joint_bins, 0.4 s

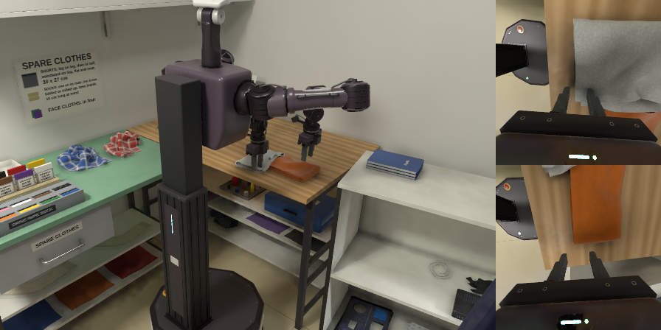R joints 106 59 -116 122 -68 -1 60, 414 -210 933, 9 11 -99, 100 1 9, 42. L joints 96 9 -124 108 -57 -4 97, 354 15 831, 1 0 -100, 100 1 1, 33. Torso joints 750. Base. Camera -988 -1050 1661, 69 58 -43, 65 -76 2

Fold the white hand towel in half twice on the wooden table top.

128 128 128 128 128 128 128 98 128 128 128 125 128 130 125 50 128 128 128 128
